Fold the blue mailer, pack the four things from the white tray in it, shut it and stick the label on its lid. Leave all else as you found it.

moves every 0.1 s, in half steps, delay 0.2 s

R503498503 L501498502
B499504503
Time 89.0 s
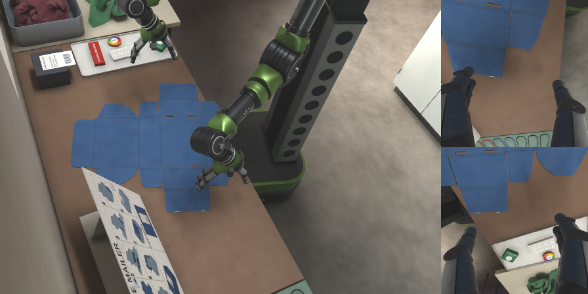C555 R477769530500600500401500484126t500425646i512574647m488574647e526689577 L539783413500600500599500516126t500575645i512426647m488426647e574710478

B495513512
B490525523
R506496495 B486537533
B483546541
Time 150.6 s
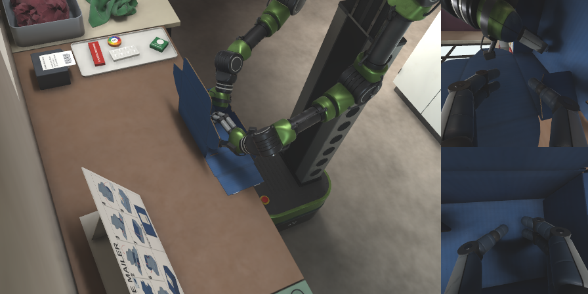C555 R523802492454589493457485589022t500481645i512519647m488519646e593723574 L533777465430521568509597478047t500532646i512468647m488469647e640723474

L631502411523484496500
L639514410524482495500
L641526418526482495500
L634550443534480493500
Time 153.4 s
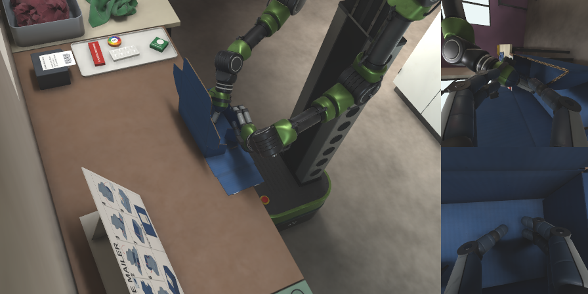C555 R523802492454589493457485589022t500480645i512519647m488519646e593723574 L550775473464526590508597476047t500532645i512468647m488469647e638723473

L619516380524462495500
L616528392526458490500
L601544412527456488500
L582578434528450480500
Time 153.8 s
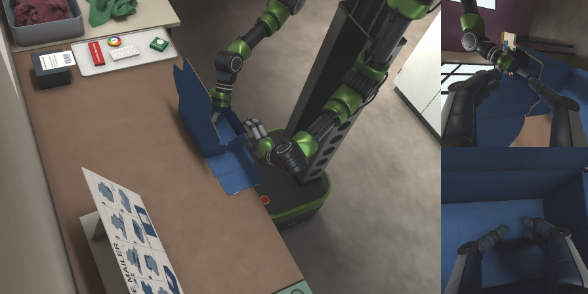C555 R523802492454589493457485589022t500480645i512519647m488519646e593723574 L562775457450519585513598485047t500533646i512468647m488469647e641723476

L567610450530446475500
L555626462530448473500
L542622472527454477500
L527586483517470484500
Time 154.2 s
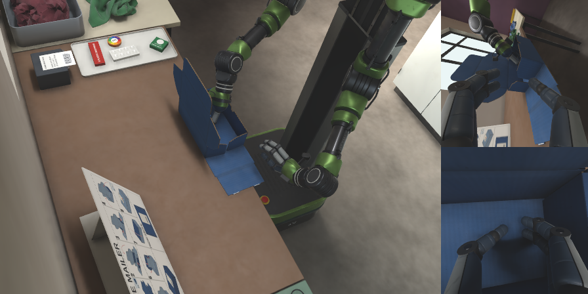C555 R523802492454589493457485589022t500480645i512519647m488519646e593723574 L576784444430512571522597505047t500533646i512468647m488469647e640723476

L514548492
hold
hold
L497502499
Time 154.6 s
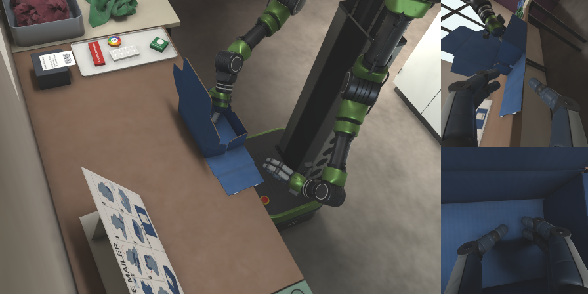C555 R523802492454589493457485589022t500481645i512519647m488519646e593723574 L582800441418512557529593522047t500533646i512468647m488469647e638723470

hold
L487506495504496498500
L469512490509492496500
Rt500473504 L450518483515488493500
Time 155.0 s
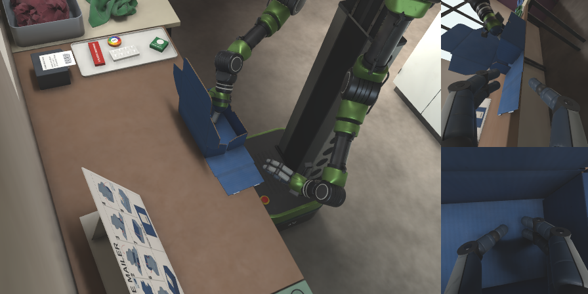C555 R523802492454589493457485589022t500481645i512519647m488519646e593723574 L582800441418513556530593522047t500533646i512468647m488469647e638723470

L442520478520484491500
L444500479523480487500
L455466479526476486500
L463428482527474483500
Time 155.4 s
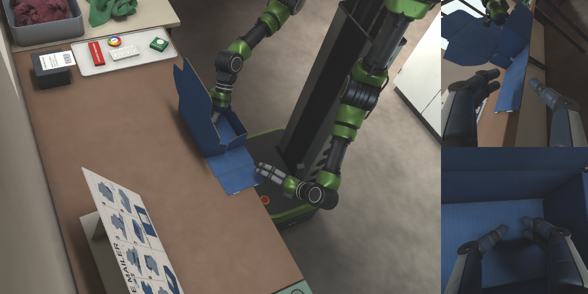C555 R523802492454589493457485589022t500481645i512519647m488519646e593723574 L574803438414511550531589534047t500533646i512468647m488469647e636723463

L467404486532472483500
L460396494535472480500
L445400505540472477500
L431412516546474475500t500499499
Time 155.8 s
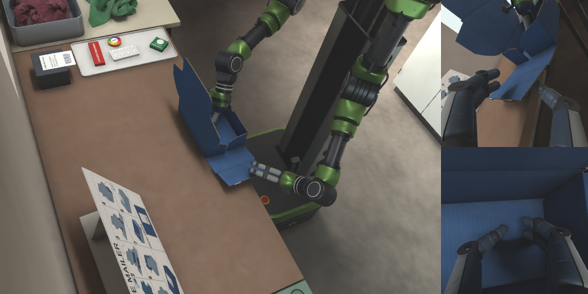C555 R523802492454589493457485589022t500481645i512519647m488519646e593723574 L569792435409512540533580550048t500534646i512468647m488469647e637723469

L418428527551476472500
L410444539559478466500
L404456550568478460500t500499500
L411468556570476457500
